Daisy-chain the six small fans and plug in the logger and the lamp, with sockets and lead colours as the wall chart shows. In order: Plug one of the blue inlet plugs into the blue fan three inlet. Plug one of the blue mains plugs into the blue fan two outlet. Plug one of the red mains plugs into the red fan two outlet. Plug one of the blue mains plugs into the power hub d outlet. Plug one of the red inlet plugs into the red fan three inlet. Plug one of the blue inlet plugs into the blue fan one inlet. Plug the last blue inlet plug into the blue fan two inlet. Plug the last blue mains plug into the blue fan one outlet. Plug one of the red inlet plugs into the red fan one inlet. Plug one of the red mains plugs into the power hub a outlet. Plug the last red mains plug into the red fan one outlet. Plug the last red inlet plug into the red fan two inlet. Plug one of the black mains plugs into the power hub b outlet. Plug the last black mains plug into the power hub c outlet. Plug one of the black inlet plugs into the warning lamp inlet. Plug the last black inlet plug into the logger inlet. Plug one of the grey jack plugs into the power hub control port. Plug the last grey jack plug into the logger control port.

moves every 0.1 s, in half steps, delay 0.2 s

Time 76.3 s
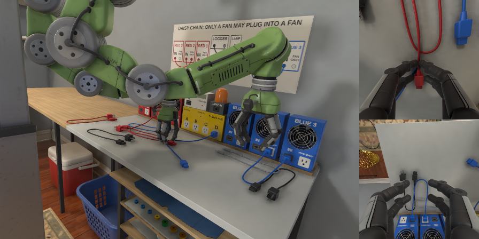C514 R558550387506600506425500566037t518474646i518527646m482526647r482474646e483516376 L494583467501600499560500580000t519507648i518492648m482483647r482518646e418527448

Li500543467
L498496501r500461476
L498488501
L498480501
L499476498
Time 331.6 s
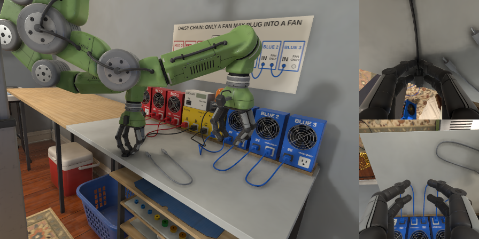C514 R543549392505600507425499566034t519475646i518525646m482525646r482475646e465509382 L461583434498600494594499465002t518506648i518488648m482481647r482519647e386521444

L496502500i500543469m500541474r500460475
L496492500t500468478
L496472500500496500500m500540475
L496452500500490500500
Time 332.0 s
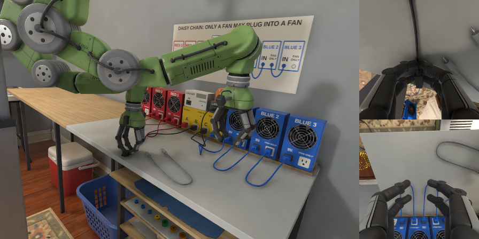C514 R543549392505600507425499566034t519475646i518525646m482525646r482475646e465509382 L461583434498600494594500465000t518505648i518489647m482484646r482515646e385521444

L495436503500474500500
L498418513500456500500
L503414524501442502500
L513420537501434502500
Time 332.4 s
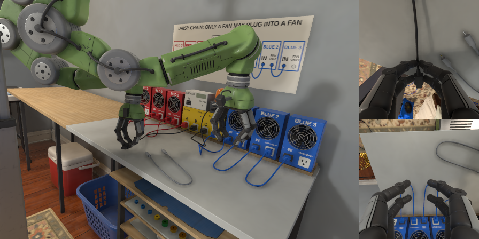C514 R543549392505600507425499566034t519475646i518525646m482525646r482475646e465509382 L461572435499600493597499477000t518505648i518489647m482484646r482515646e384518445

L520436549501430502500
L525450557500428500500i500542470
L527464561500428500500
L529474560501428502500
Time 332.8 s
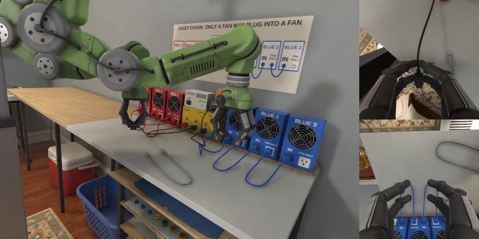C514 R543549392505600507425499566034t519475646i518525646m482525646r482475646e465509382 L464556443502600494597499523000t518505648i518489647m482484646r482515646e388514446

L530480557501428502500
L530480554501428502500
L529480552502430499500
L531480551502430499500
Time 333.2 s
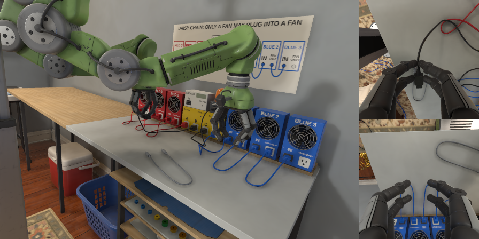C514 R543549393505600507425499566034t519475646i518525646m482525646r482475646e465509382 L471551455504600495573500568000t518505648i518489647m482484646r482515646e396513449

L531482551500430500500
L534480552500430500500
L537482553502430499500
L539484553503428501500
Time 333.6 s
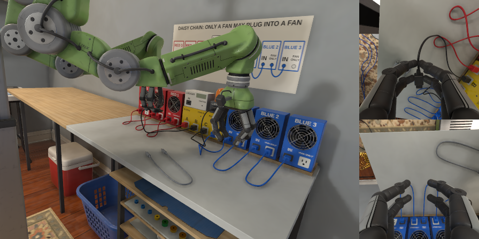C514 R543549392505600507425499566034t519475646i518525646m482525646r482475646e465509382 L478546466505600498531500595000t518505648i518490647m482484646r482515646e405511453

L542488554500428500500
L544492557500430500500
L547498563500430500500
L552502567502430499500
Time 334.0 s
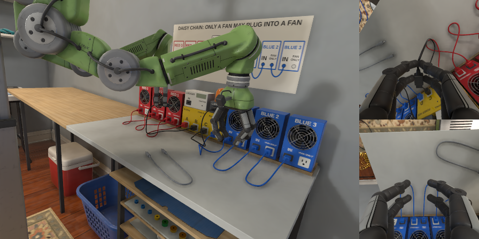C514 R543549392505600507425499566034t519475646i518525646m482525646r482475646e465509382 L487543477504600501480500598000t518504647i518491646m482484646r482515646e416509458

L554506570501434497500
L556508569501442497500i500539472
L548510560501456497500i500537473
L539510549501472497500
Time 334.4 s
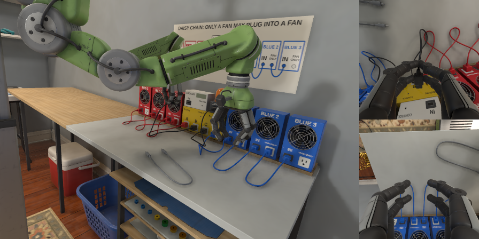C514 R543549392506600507425499566034t519475646i518525646m482525646r482475646e465509382 L498543491502600503437500578000t518502646i518494645m482484646r482515646e428506466

L528508534501488497500
L519504524
L510504513
L504504507
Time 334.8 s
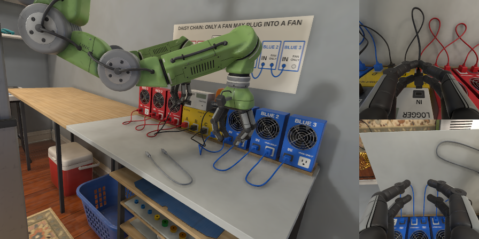C514 R543549393505600507425499566034t519475646i518525646m482525646r482475646e465509382 L506545500502600503424500565000t518503647i518493645m482484646r482515646e435501471

L499504503502500499500
hold
hold
hold
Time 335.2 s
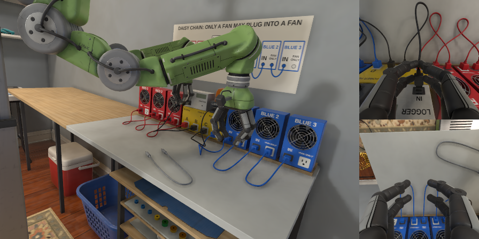C514 R543549392505600507425499566034t519475646i518525646m482525646r482475646e465509382 L507545502502600504424499565000t518503647i518493645m482484646r482515646e435500471

hold
L499502505504506495500
L501504509505512492500
L502506511504510495500
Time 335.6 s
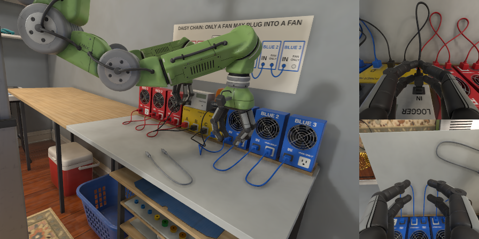C514 R543549392505600507425499566034t519475646i518525646m482525646r482475646e465509382 L507545502503600504424500565000t518503647i518493645m482484646r482515646e435501471

L502504508
L504500507
L503502505
L503500505
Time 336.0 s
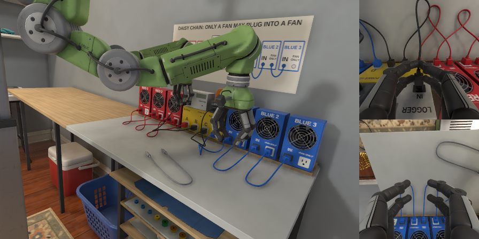C514 R543549393505600507425499566034t519475646i518525646m482525646r482475646e465509382 L508546504506600506428500569000t518503647i518493645m482484646r482515646e435501471

L501500506
L504500507
L504502507
hold
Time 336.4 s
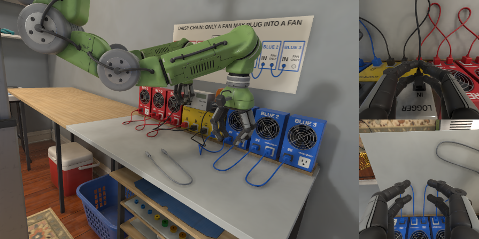C514 R543549392505600507425499566034t519475646i518525646m482525646r482475646e465509382 L509546505506600506428500569000t518503647i518493645m482484646r482515646e435500472

hold
hold
L504500507
L506500510
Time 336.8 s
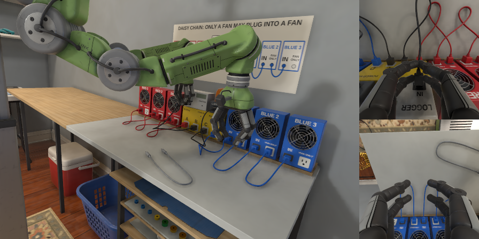C514 R543549392505600507425499566034t519475646i518525646m482525646r482475646e465509382 L509546505505600506428500569000t518503647i518493645m482484646r482515646e436500472

L509498515
L510500517
L514500519
L513502518
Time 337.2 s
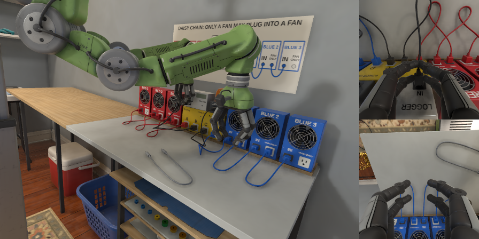C514 R542549392506600507425499566034t519475646i518525646m482525646r482475646e465509382 L510546506505600506428500569000t518503647i518493645m482484646r482515646e437498473

L510500517
L509502515
hold
hold
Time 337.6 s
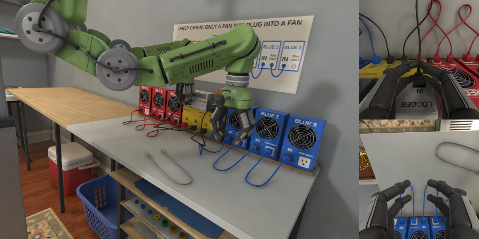C514 R542549392506600507425499566034t519475646i518525646m482525646r482475646e465509382 L511546507505600505428500569000t518503647i518493645m482484646r482516646e438496474

L502502508
L498502501
L496504498
L495502496
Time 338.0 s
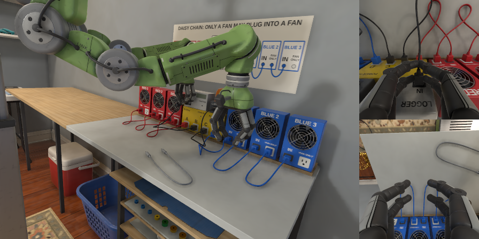C514 R542549392506600507425499566034t519475646i518525646m482525646r482475646e465509382 L510546506506600506428500569000t518503647i518493645m482484646r482516646e437498473

hold
L496502498
hold
hold
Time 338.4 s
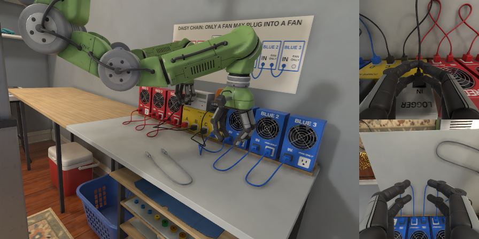C514 R543549393505600507425499566034t519475646i518525646m482525646r482475646e465509382 L510546506506600506428500569000t518503647i518493645m482484646r482516646e436499473

L497502499t501471480i500537474m500539476r500461476
Lt500482487i500526483m500530484r500471484
L498502501t500504497i500502497m500509496r500491496
Lt500520500i500484501m500493501r500507501
L498502501t500521501i500480502m500490501r500509501
Lt500520502i500477503m500489501r500510501
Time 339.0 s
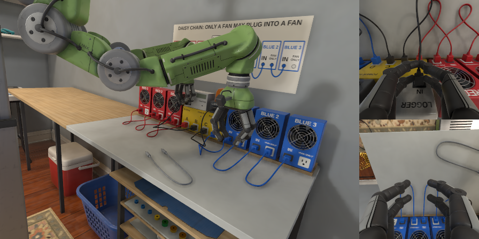C514 R543549392505600507425499566034t519475646i518525646m482525646r482475646e465509382 L510546506506600506428500569000t518505645i518494644m482484646r482517646e436499473

Lt500508500i500489501m500493500r500506500
Lt500501500i500497500m500498500r500502500
Li500502500m500501500
L497498499r500499500
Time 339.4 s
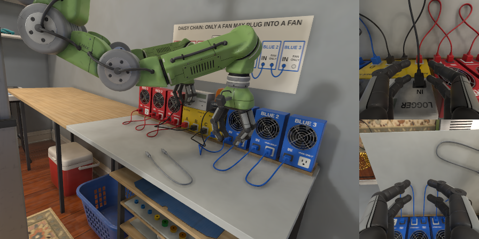C514 R543549393505600507425499566034t519475646i518525646m482525646r482475646e465509382 L511546506506600506428500569038t518526647i518473646m482474647r482526647e436499473

L492490495
L488478488
L476460475
L466448462
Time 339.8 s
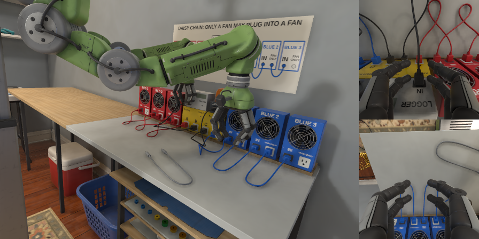C514 R543549392505600507425499566034t519475646i518525646m482525646r482475646e465509382 L510545506506600506428500569034t518525647i518475646m482475647r482525647e436499472

L449454442
L435466427
L432482422
L440492431
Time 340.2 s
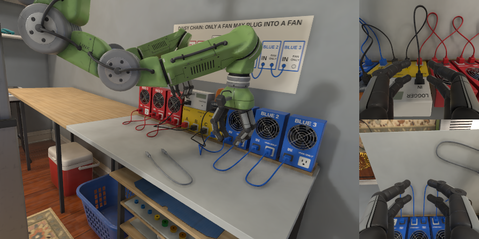C514 R543549393505600507425499566034t519475646i518525646m482525646r482475646e465509382 L502535497507600507428500569034t518525647i518475646m482475647r482525646e429503466

L457502452
L473504472
L487504487
hold
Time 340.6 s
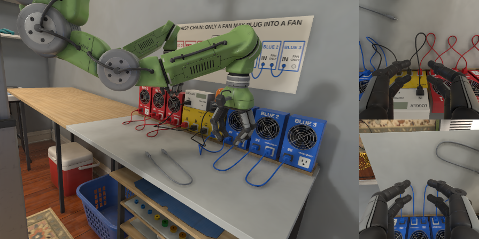C514 R542549392505600507425499566034t519475646i518525646m482525646r482475646e465509382 L492533485507600507428500569034t518525647i518475646m482475647r482525646e420506460

hold
hold
hold
B501493500
